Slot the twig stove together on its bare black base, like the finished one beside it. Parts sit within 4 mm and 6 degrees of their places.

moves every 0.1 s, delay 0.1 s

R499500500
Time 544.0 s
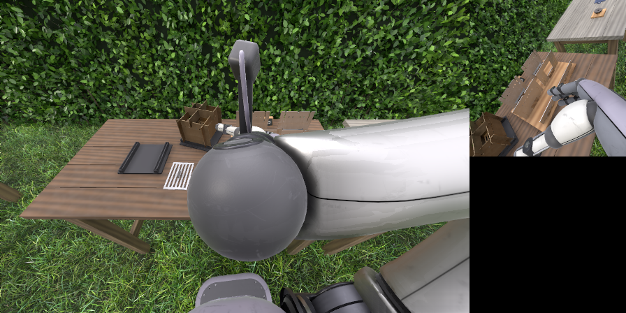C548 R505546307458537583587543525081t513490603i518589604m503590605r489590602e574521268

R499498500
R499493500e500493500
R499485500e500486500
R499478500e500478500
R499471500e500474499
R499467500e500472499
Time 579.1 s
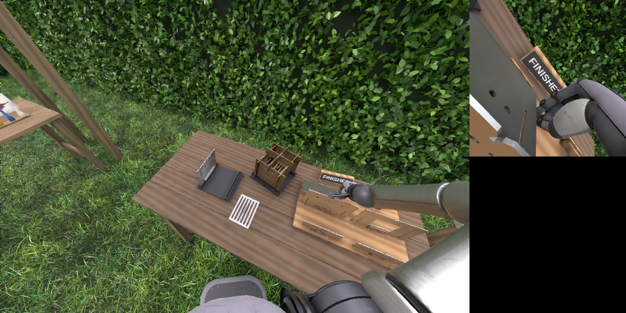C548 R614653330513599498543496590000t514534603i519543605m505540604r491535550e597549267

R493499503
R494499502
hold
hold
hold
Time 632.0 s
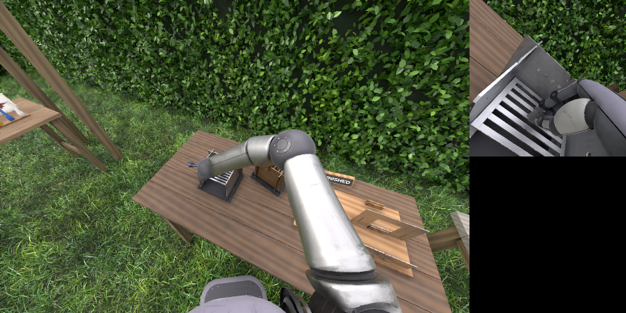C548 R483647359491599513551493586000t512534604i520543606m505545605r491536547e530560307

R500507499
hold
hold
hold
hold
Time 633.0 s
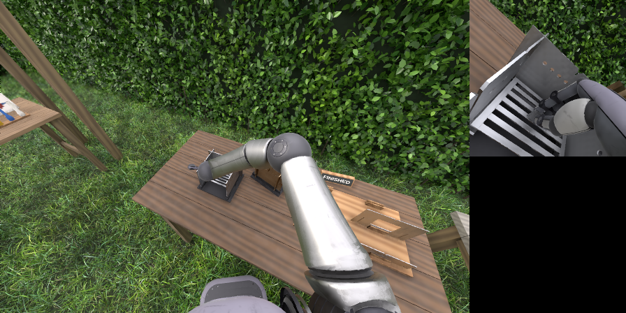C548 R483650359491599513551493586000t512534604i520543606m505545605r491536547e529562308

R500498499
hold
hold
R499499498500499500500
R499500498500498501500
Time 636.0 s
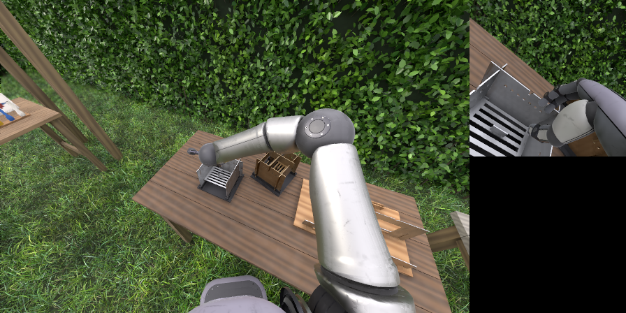C548 R491625356491599515555493583028t512519604i520560606m505560606r492534555e541544303

R559494476503534498500
R558496476503537497500
R558497476503538497500
R558498476503538497500
R558498477503538497500
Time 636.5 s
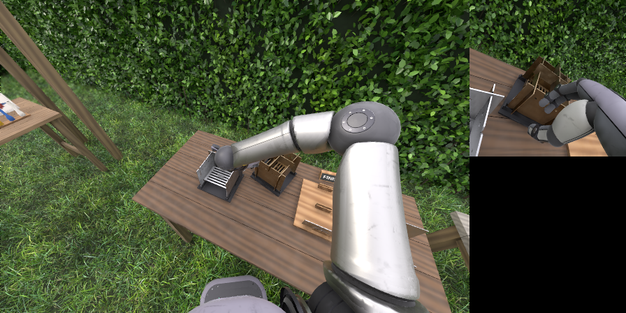C548 R516622346502598520587488549028t512519604i520560605m505560606r492534555e551540299

R558499477503537497500
R558499477503537497500
R558500477502537497500
R558499477502537497500
R557500478503537497500
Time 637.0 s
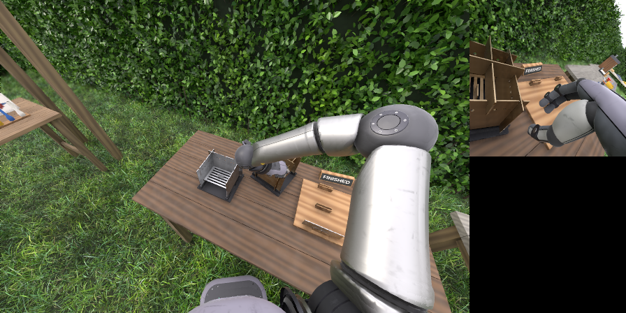C548 R542622336516597519599484496028t512519604i520560605m505560606r492534555e561540296

R557500478503537496500
R557501478503537497500
R557501478503537497500
R557501477503537497500e527504483
R557501477502537497500e524503483
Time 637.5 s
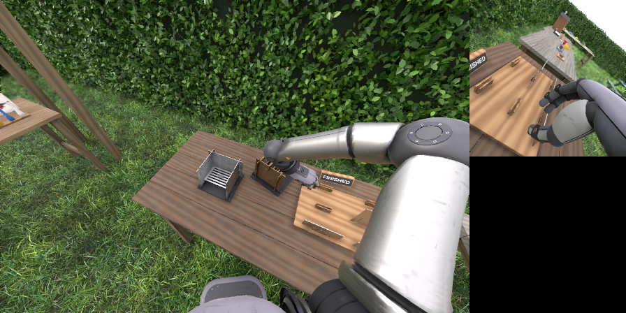C548 R567622327528595511581482445028t512519604i520560605m505560606r492534555e574542290

R557501478503537497500
R558502478503537497500
R558503478503537497500e521506483
R558503478503536497500e518507485
R558503479503536497500
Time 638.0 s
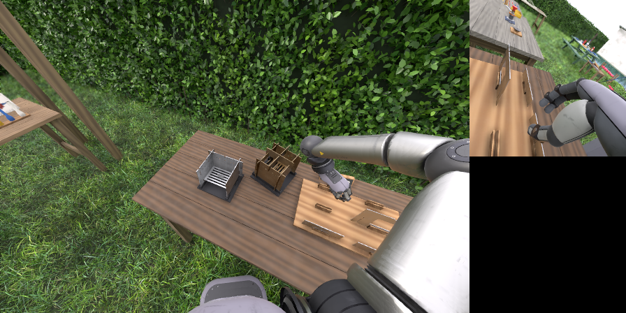C548 R592623317534594497539483410028t512519604i520560605m505560606r492534555e585544283

R558503479503536497500
R559504478503537497500
R560506478503536497500
R560507477503534497500
R559509477502528498500
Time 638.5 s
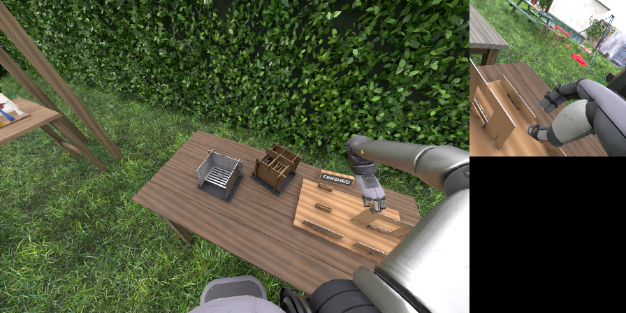C548 R617625308532593483486487402028t512519604i520560605m505560606r492534555e593551277

R556510478502522498500
R545514483501513498500
R531515488
R516512494500502499500
hold
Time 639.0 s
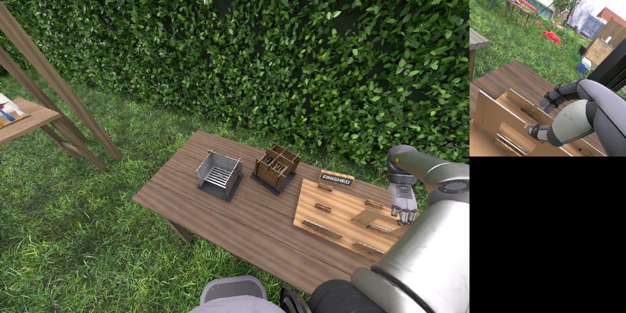C548 R639631299527593476457489410028t512519604i520560605m505560606r492534555e596563277

hold
hold
R499499499
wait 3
R498499500
hold
hold
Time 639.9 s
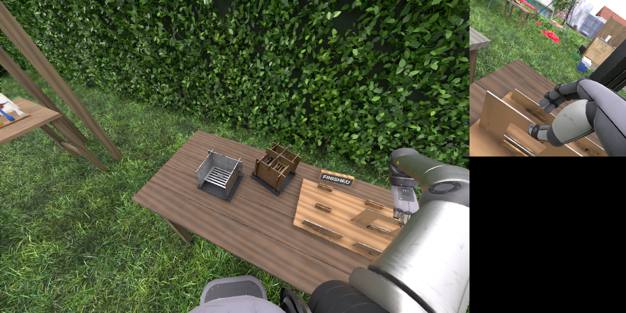C548 R640633299527593476457489411028t512519604i520560605m505560606r492534555e596565278

hold
R498506500t500504500i500497501m500495500
R499512501500499499500t500505500m500494500
R499519501t500505500i500495500m500494500
R499521500t500504500i500493500m500494500
R498519500t500504500i500493500m500494500
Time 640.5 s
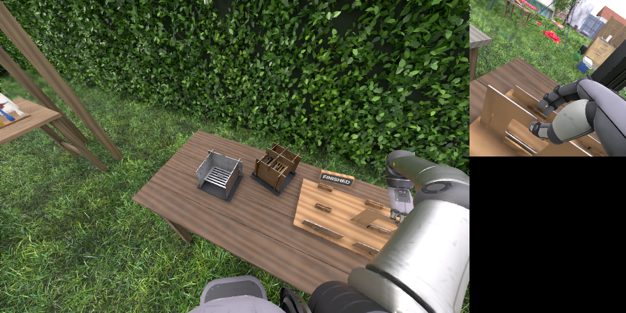C548 R640636299528593476457490410019t513524605i520557606m505554606r492534555e595567280

R499514499t500504500i500494500m500494500
R499508499t500504500i500493500m500494500
R499503499t500505500i500493500m500494500
Rt500505500i500493499m500495499
Rt500505500
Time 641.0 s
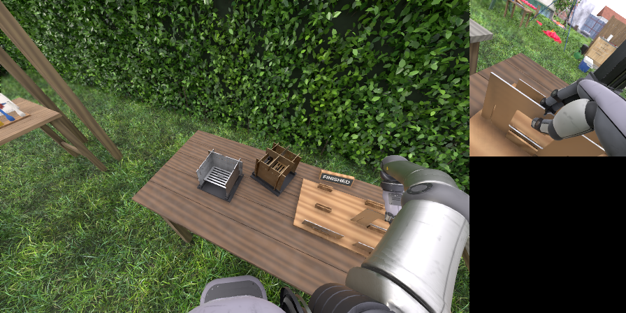C548 R640642299528593476457490410004t513529605i520546606m505545606r492534554e595571282

Rt500503500i500498499
Rt500505498i499496499m499496498
Rt501510496i498494498m499494497r500501499
Rt501513495i498492497m499493497r500500498
Rr500500498
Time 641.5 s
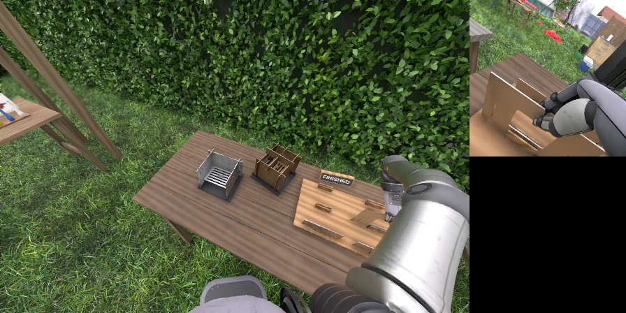C548 R640642299528593476457490410000t513532604i520543606m505542605r492534553e594571282

Rt501513495r500500498
R499495499m500494497r500500498
R499487499r500500498
R498475499t501511496i498494498m500495497r500501498
R494463500500498500500t501513496m499494497r500501498
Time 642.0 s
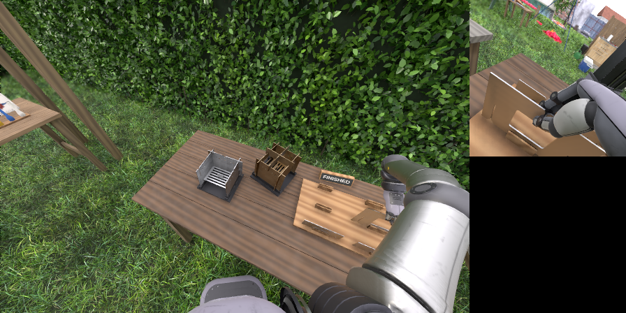C548 R640640299528593476457490410000t513532604i520542606m506542605r492534550e594570281

R484455503500494500500t501513495i498493497r500501498
R472452506500487500500e503456479
R459454510500480499500r500501499e496449482
R450459512500472499500e486444487
R444464512500467499500e477442492
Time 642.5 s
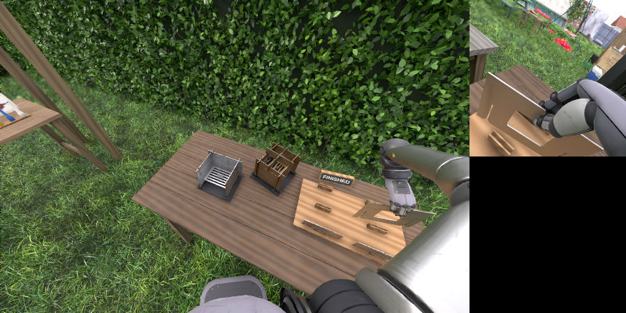C548 R631623302532593481473490404000t512532604i520542605m505542606r491536547e596555274

R440469512500464499500e474448493
R438473512500463499500
R438477513500462499500
R437480514500462500500
R437482515499462500500
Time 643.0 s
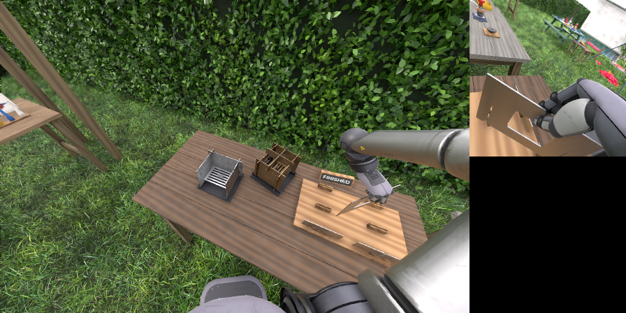C548 R606611309539592501526490404000t512532604i520542605m505542606r491536547e586534270

R436483515499462500500
R437485515500462499500
R437486515500461499500e483487502
R437487515500461499500e484490503
R437488515500462500500
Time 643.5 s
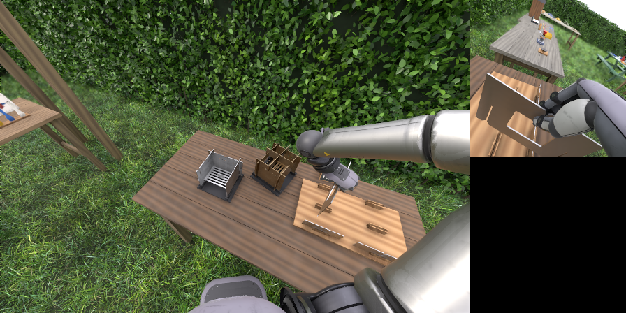C548 R580605317534592522574489433000t512532604i520542605m505542606r491536547e577524271

R437489515500462500500
R436490516500462500500
R436491516500461499500
R437492516500462499500
R437493516500462499500
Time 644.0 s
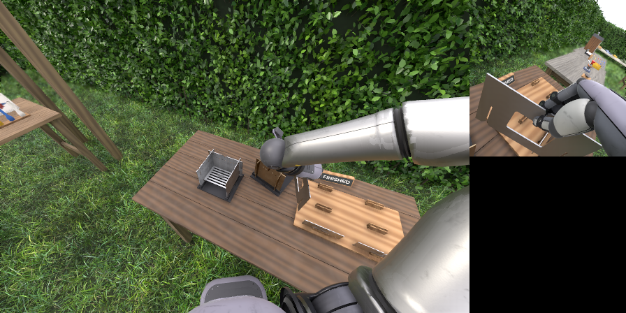C548 R553601324518591537598488484000t512532604i520542605m505542606r491536547e568520273

R437494517500462500500t503514495m500493496
R437495517500461500500
R437496518500461500500
R437496518500461500500
R437497518500461499500
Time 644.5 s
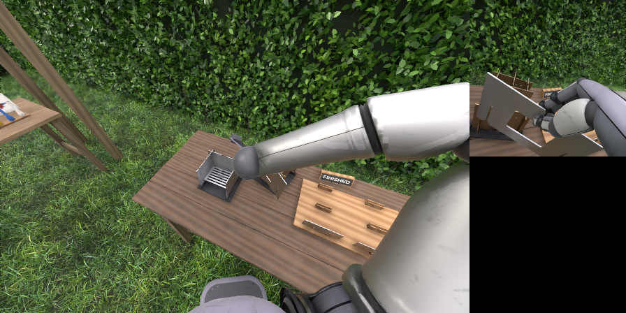C548 R526599332496591540591486539000t513532604i520542605m506542606r491536547e559518276

R437499519500461499500
R437501519501462500500
R436502520501462500500
R436505520500465500500
R436509520500471500500e471511520
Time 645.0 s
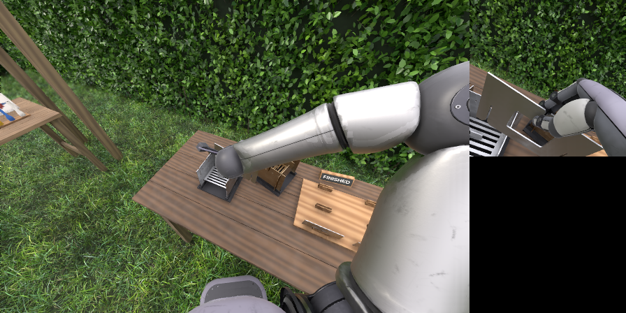C548 R498600340476592532556485582000t513532604i520542605m506542606r491536547e553520282

R442514518500480500500
R456519513501488500500
R473520508
R488513504
R497506501500500501500
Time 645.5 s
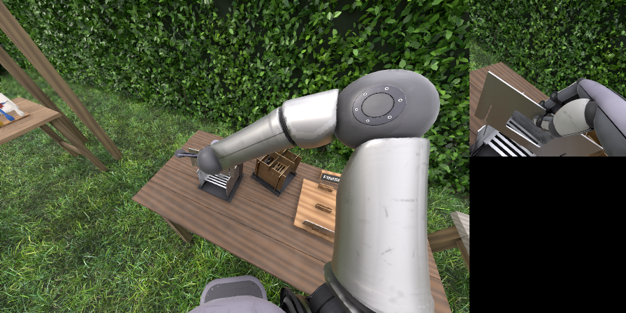C548 R479607346470592526534485593000t513532604i520542605m506542606r491536547e541526290

R500500500
hold
hold
hold
hold
